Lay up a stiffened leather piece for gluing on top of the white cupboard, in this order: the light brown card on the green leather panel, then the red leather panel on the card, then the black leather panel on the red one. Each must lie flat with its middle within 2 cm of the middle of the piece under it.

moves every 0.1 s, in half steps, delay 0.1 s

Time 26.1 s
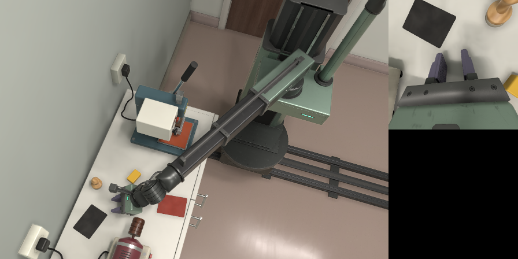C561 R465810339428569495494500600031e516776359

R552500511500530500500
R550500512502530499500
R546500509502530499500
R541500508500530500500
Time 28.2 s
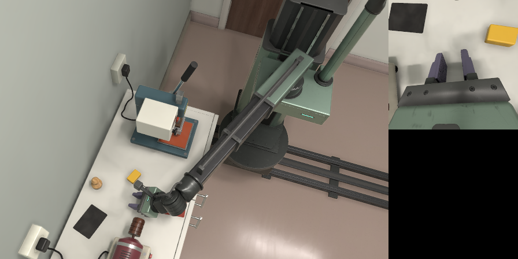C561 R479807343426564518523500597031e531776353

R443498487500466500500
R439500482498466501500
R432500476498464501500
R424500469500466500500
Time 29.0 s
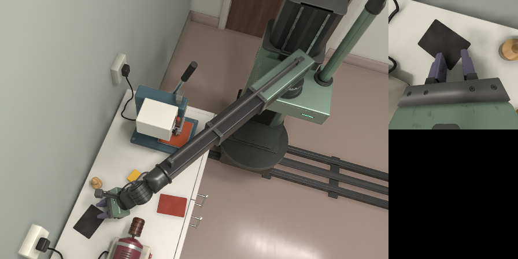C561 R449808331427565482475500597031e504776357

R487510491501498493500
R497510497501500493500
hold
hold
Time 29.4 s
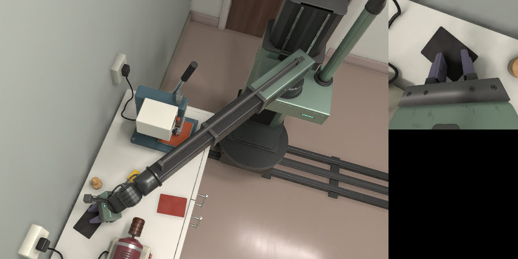C561 R445809329431569480472500596031e498776355

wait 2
R500506500501500497500
R504506505
R507506506
R505504502500502500500
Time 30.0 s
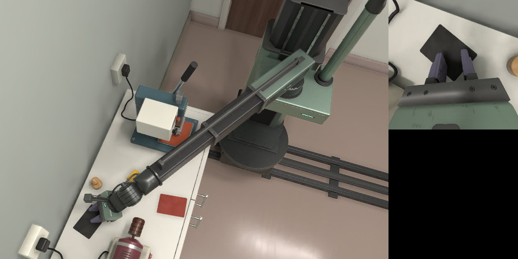C561 R446810330431570480472500596031e498776356

hold
hold
hold
R497498499500500504500
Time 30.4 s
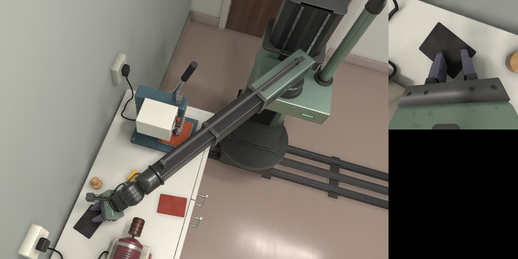C561 R447809330431570480473500596031e499776356

R499490498496500511540
R498478496494498516540
R497472497496494520540
R496472495494494520540
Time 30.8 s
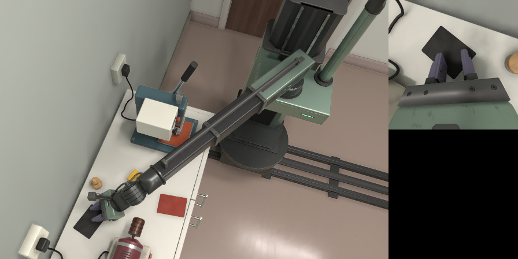C561 R447807330426564478472500596031e501776357

R497472497493494519540
R497478497496494515540
R497484499496496511540
R500492500498500505540
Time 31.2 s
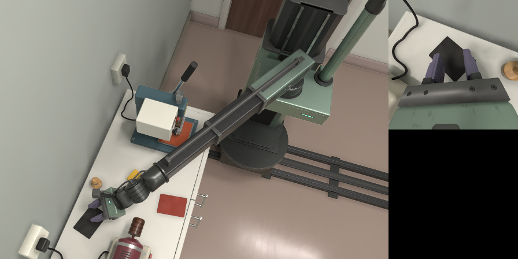C561 R446802329420553472467500595047e504776359

R500498500499500503533
hold
R500500500
hold
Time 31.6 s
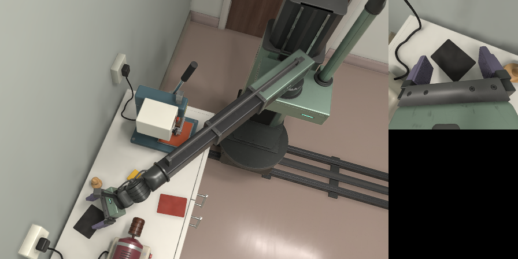C561 R446801329418550471467500594094e504776359

hold
R500504500
R500516500e500516500
R500530500e500528500
R500534500e500532500
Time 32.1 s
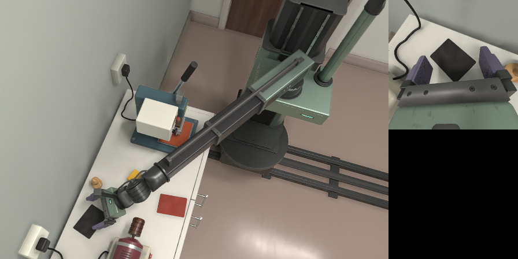C561 R446802329418550471467500594094e504778359

R500524500e500524500
hold
hold
hold
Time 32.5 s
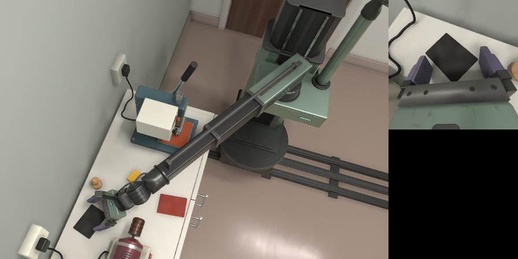C561 R446807329418550471467500594094e504783359

hold
R495502498499492498500
R489504496501484497500
R487504495501484497500
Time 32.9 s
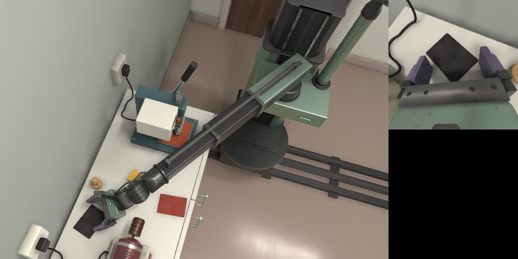C561 R445807329420551468463500593094e504782360

R490502493501486497500
R494502496
R497504499501496497500
R498508501502498495500
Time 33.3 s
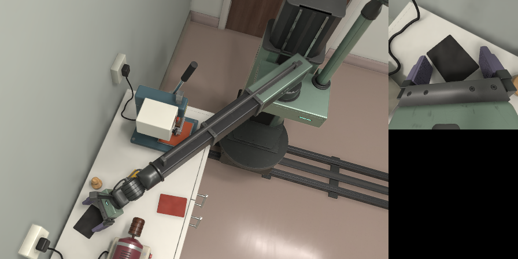C561 R443808327424552462455500590094e500782362

R498510501504500494500
hold
hold
R505502497
R511504495
